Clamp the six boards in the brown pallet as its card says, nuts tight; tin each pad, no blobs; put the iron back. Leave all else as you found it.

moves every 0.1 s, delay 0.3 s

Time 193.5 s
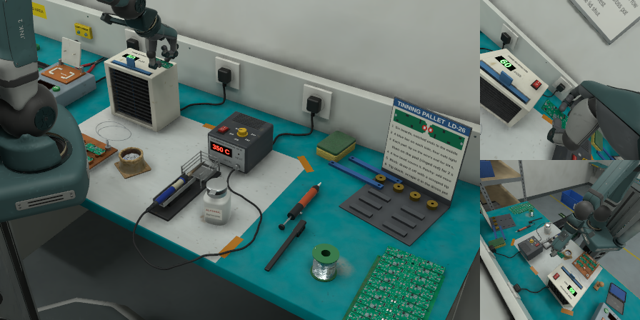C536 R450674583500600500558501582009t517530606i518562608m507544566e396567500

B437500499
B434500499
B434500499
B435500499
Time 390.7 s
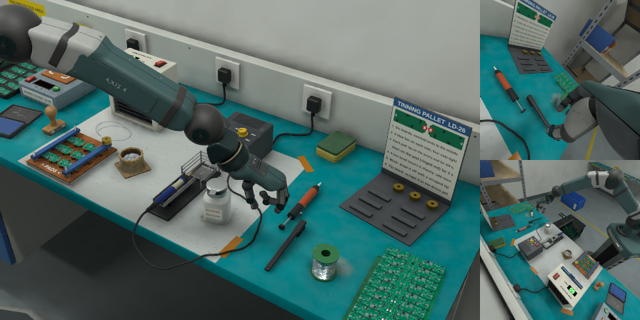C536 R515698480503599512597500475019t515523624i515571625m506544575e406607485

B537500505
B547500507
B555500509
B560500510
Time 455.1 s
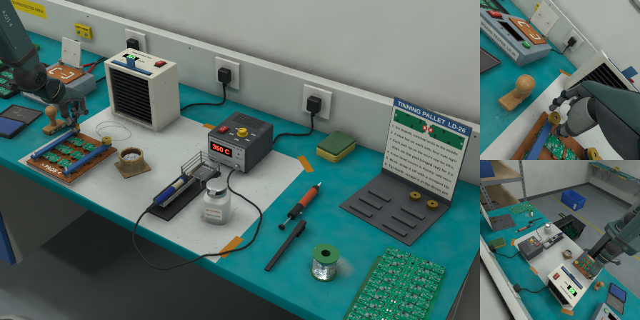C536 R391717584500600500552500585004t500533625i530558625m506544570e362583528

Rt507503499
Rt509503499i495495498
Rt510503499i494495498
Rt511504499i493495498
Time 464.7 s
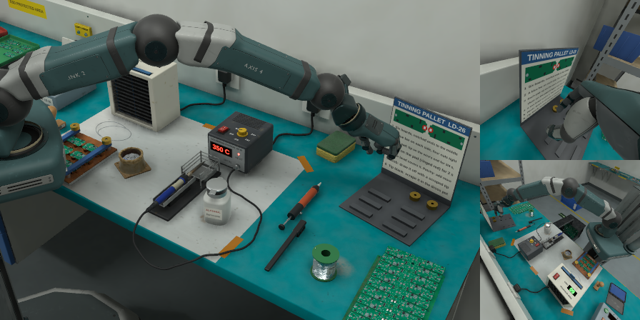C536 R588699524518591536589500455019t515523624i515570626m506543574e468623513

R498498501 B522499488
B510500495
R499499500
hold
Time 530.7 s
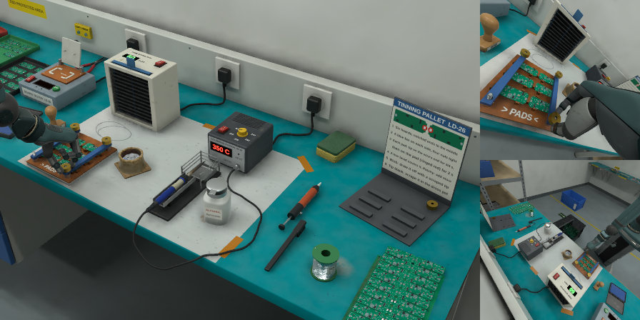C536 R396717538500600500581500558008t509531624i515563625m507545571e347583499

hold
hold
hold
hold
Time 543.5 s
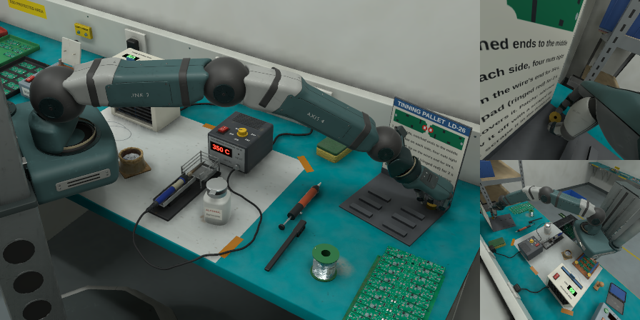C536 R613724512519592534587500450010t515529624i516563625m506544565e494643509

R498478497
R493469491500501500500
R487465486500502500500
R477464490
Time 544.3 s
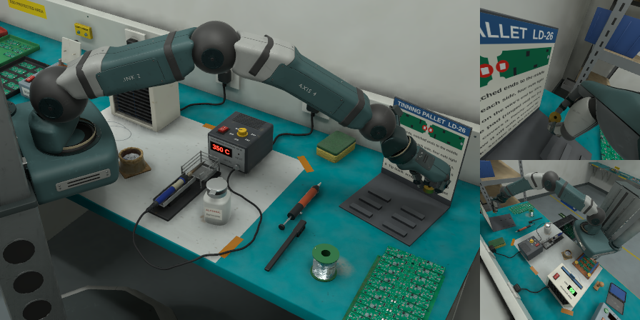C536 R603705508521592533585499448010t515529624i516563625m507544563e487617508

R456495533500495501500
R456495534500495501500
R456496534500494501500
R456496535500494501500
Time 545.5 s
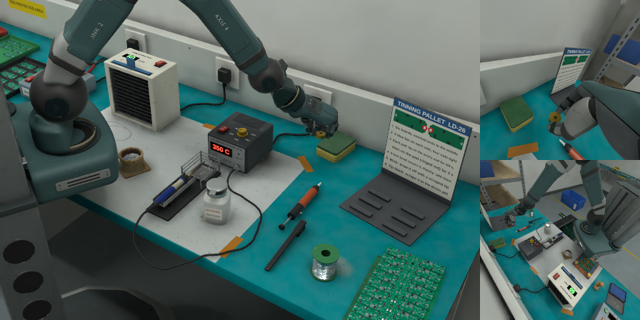C536 R545696547512592537596499472010t515529624i516563625m507544563e455581522

R456495535500490501500
R456495536500489500500
R456495536500489500500
R456495536501489501500
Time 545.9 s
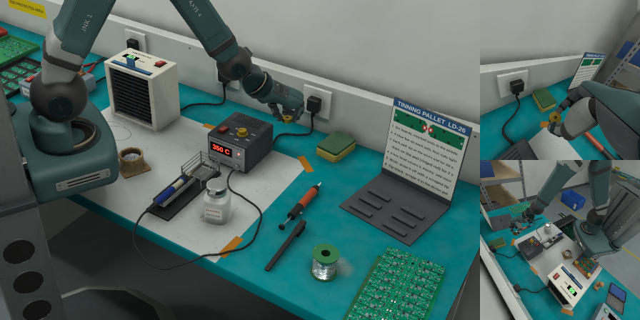C536 R526694561506592538599500486010t515529624i516563625m507544563e444576525

R455494536500488501500
R455494536500487501500
R455495536500487500500t502508498m500501499
R456495536501487500500
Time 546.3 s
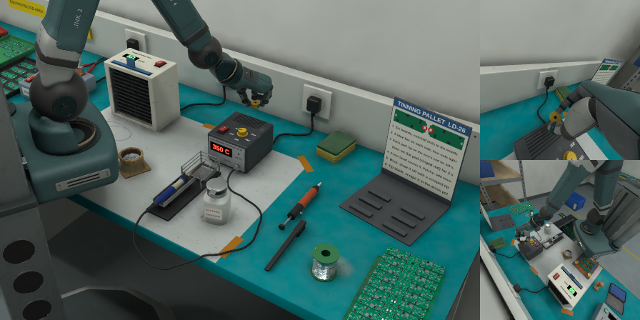C536 R507692575499592539600500503010t515529624i516563625m507544563e434572527

R459495534500487501500
R466496528500489501500
R475497521500492500500
R486498513
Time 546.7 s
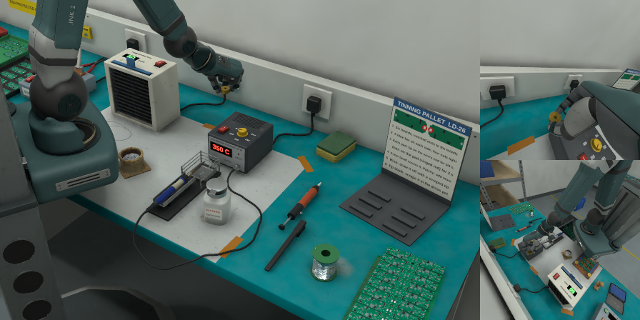C536 R488689588492592538598500522010t516529624i516563625m507545562e426570527

hold
hold
R499500501500500500500
hold
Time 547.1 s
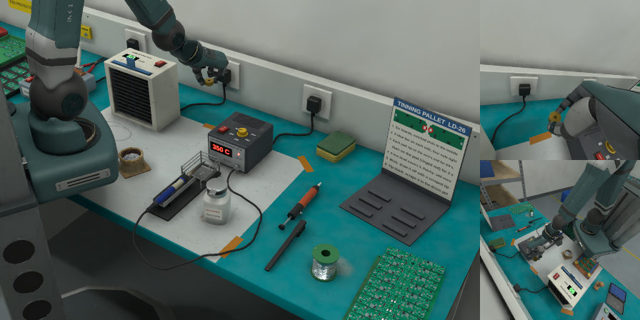C536 R481689594489592537596500529010t516529624i516563625m507545562e424570527

hold
B499500500
B494500498
B487500494
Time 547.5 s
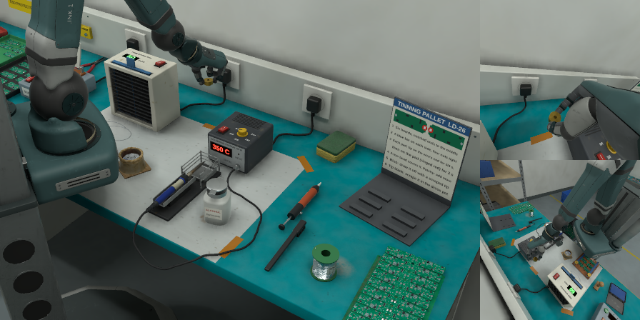C536 R481689594489592537596500529010t516529624i516563625m507545562e424570527

B478500489
B469500484
B462501480
B455501477
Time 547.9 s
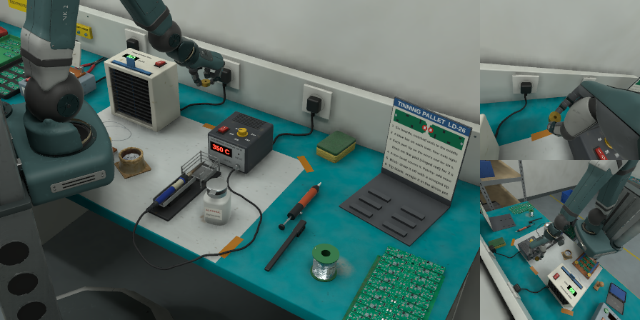C536 R478689590489592537596500528010t516529624i516563625m507545562e420570524

B449501476
B443502473
B439502470
B434502470
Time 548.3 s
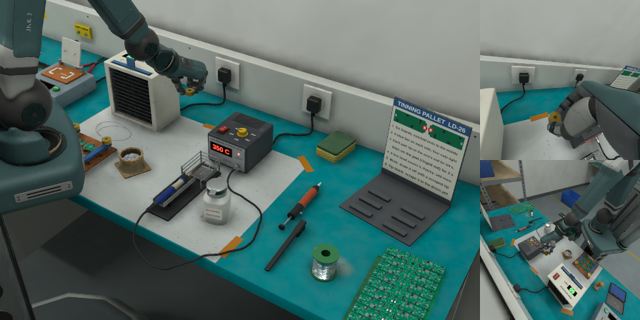C536 R466689576491592538598500521010t516529624i516563625m507545562e403570514

B432502469
B430502467
B430502467
B431502468
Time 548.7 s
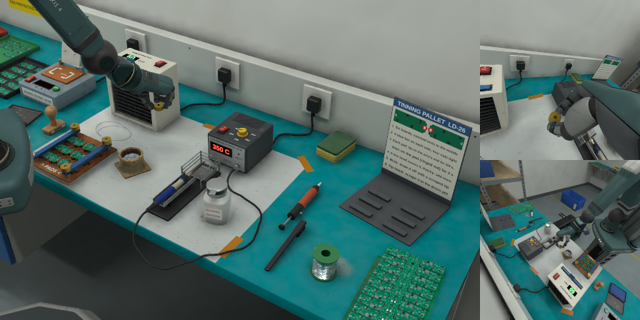C536 R446689557495592539599500512010t516529624i516563625m507545562e379570502

B433502468
B435502469
B438502471
B443502474
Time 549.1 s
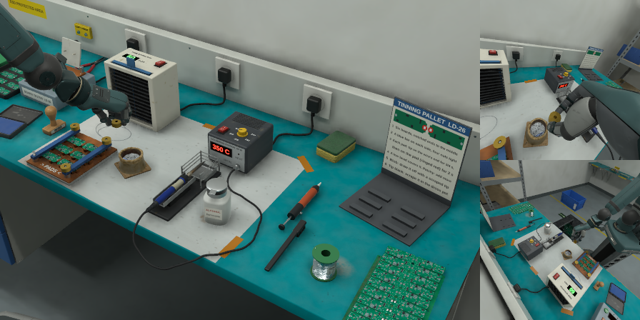C536 R424689539499592539600500502010t516529624i516563625m507545562e351570491

B448502476
B454501480
Rt500508498 B461501484
B469501486
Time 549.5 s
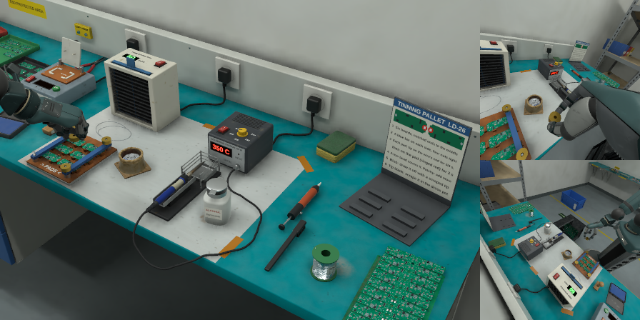C536 R403689526503592539600500493010t516529624i516563625m507545562e326570484

B478501489
B486501494
B494500498
hold
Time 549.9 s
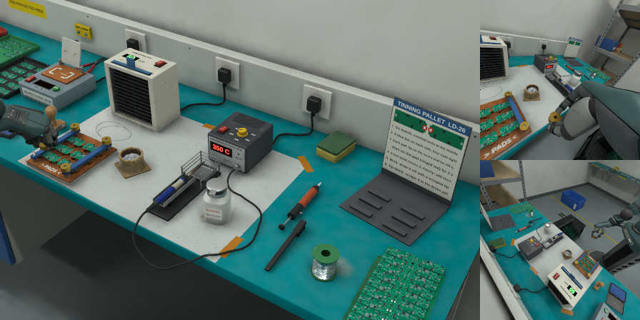C536 R391689519504592539599500489010t515529624i516563625m507545562e313570481

hold
hold
hold
hold
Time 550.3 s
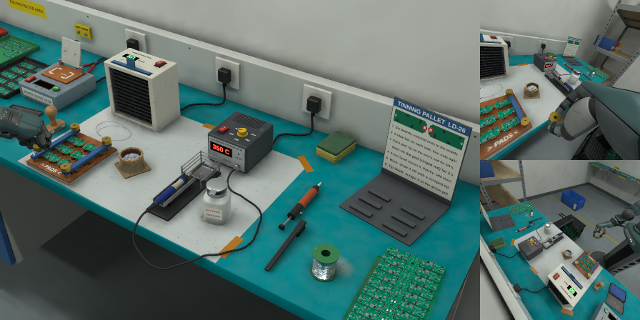C536 R390689519504592539599500489010t515529624i516563625m507545562e311570481

hold
R495502508500498500500
R489505517500495500500
R484509526500492500500
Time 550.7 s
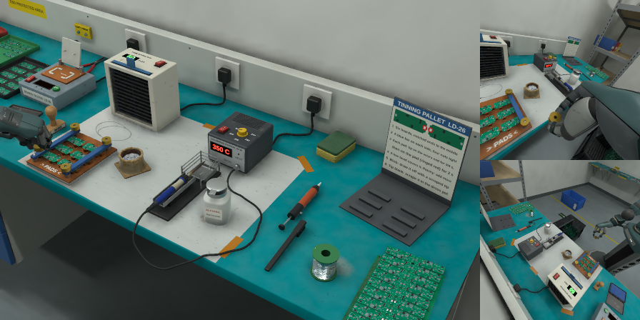C536 R390689519504592539599500488010t515529624i516563625m507545562e311570481

R480511533500490500500
R477512538500488500500
R476512540500488500500
R476511539501488500500
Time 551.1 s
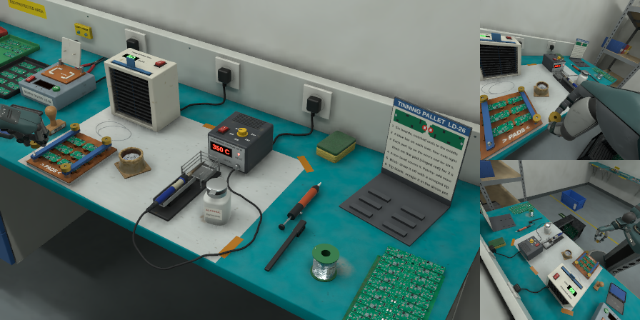C536 R384692529500592539600500500010t515529624i516563625m507545562e313571484

R478510536501489500500
R482508529500492501500
R487506520500494501500
R493503511
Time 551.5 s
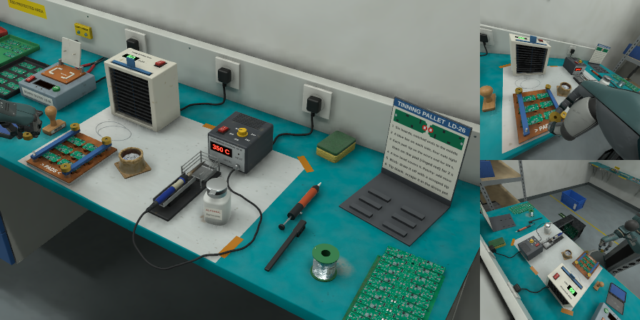C536 R374697545494592538599500517010t515529624i516563625m507545562e316573491

hold
hold
hold
hold
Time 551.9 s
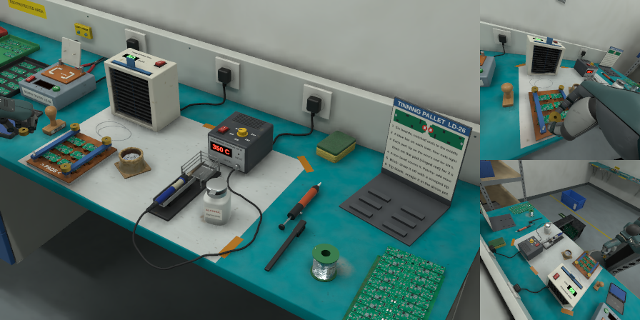C536 R371699550491592538598500522010t515529624i516563625m507545562e317574494

R501507503
R502515505501499500500
R503521507
R503523507500499500500
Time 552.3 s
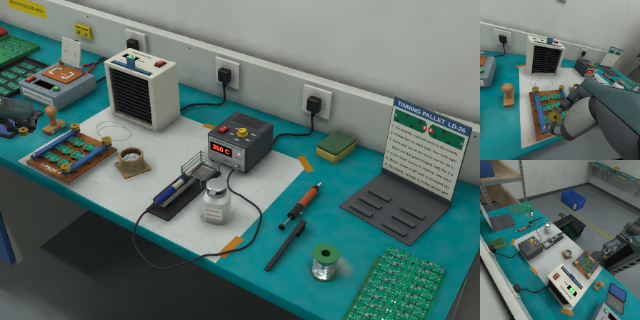C536 R371700550491592538597500522010t515529624i516563625m507545562e318574495

R503521506
R502515505
R501508502
R500502500
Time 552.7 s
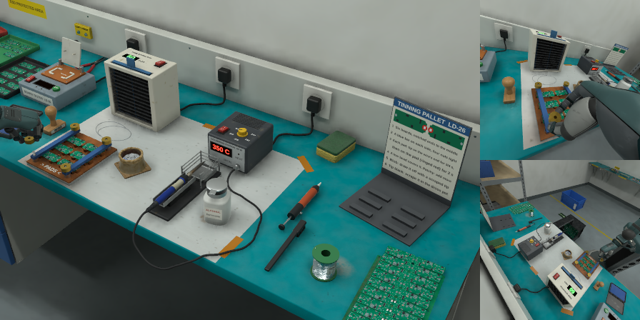C536 R372709553490592538597500524010t515529624i516563625m507545562e326580503

hold
hold
hold
R500504500
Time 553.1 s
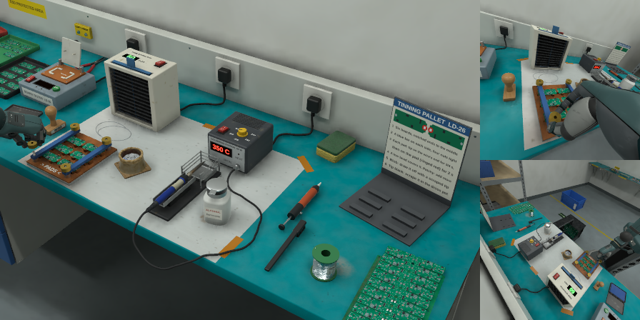C536 R372711554490592538597500524010t515529624i516563625m507545562e328581504

R499509500
R500509500500500499500
R500507500
R500503499500500500500
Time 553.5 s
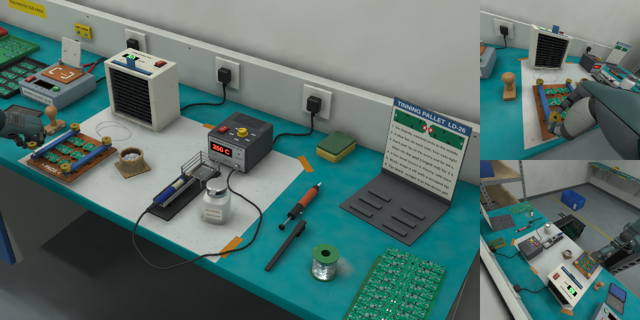C536 R372713554490592538597500524010t515529624i516563625m507545562e329583506

hold
hold
hold
R500501500
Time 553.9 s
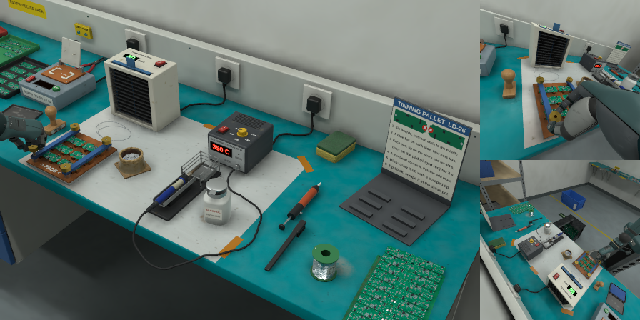C536 R372715554491592538597500524010t516529624i516563625m507545562e330584507

hold
R499501501
R499501500
R499501498
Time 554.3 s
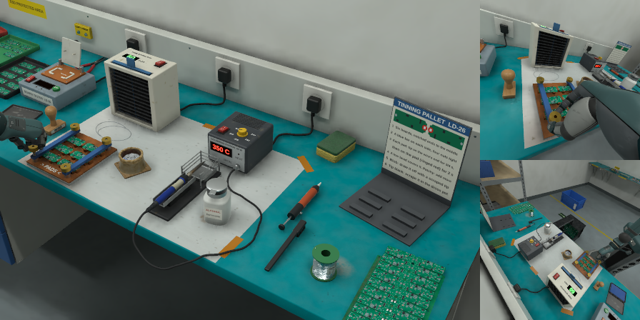C536 R372715554491592538597500524010t516529624i516563625m507545562e330584507

hold
R500501499
hold
R500502500
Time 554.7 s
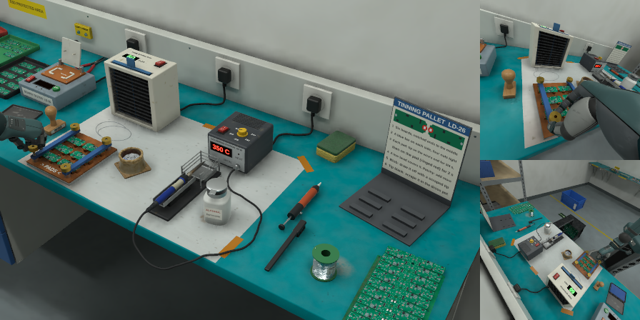C536 R372714554491592538597500524010t516529624i516563625m507545562e330583506

hold
hold
hold
hold
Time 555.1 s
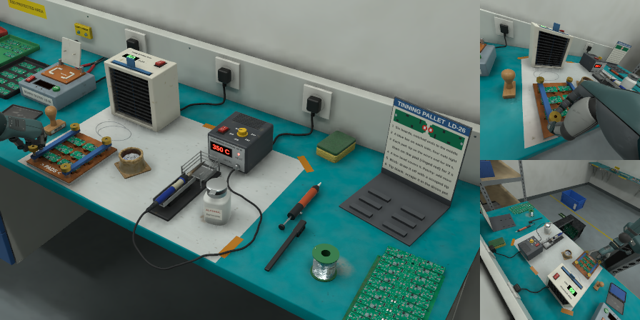C536 R372715554491592538597500524010t516529624i516563625m507545562e330584507

R501501499
hold
R501501500
R500501501
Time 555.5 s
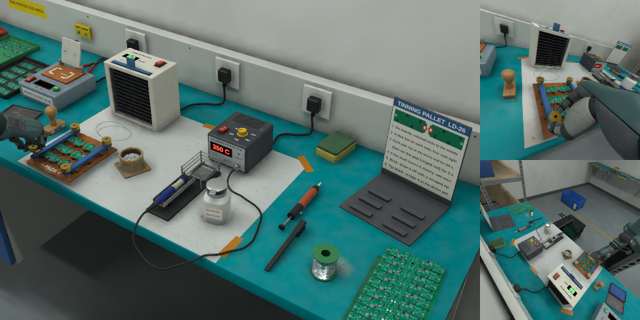C536 R372715554491592538597500524010t516529624i516563625m507545562e330583507

R499501501
R498501501
R498501500
R498501498
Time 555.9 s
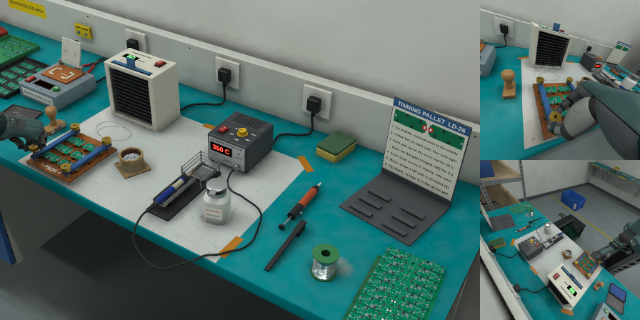C536 R372714554491592538597500524010t516529624i516563625m507545562e330584507

hold
R500501498
R501500498
R502500499
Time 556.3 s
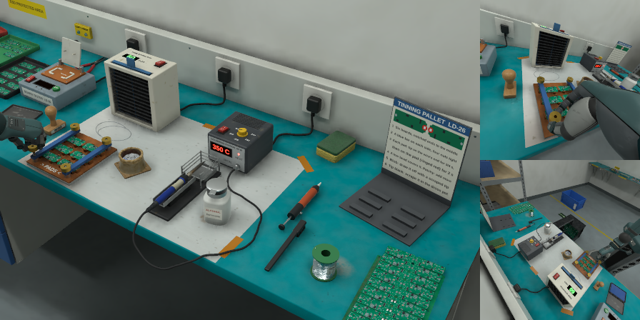C536 R372715554491592538597500524010t515529624i516563625m507545562e330583507

R502500501
hold
R500501501
hold
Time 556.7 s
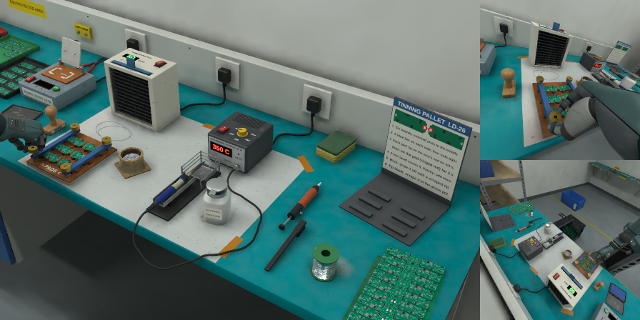C536 R372715554491592538597500524010t515529624i516563625m507545562e330584507

hold
R500500500
hold
hold
